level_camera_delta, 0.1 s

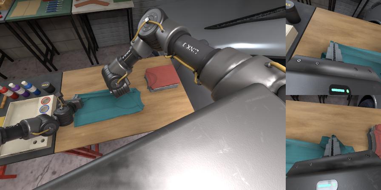R -147 635 452, -21 73 65, 87 -17 47, 3. L -412 693 385, -18 56 81, 98 1 22, 3. Base. Head -25 60. Camera 755, 0 87 50, 100 0 0

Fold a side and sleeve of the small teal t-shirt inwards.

R494500532504488495497 L497497511502500500497
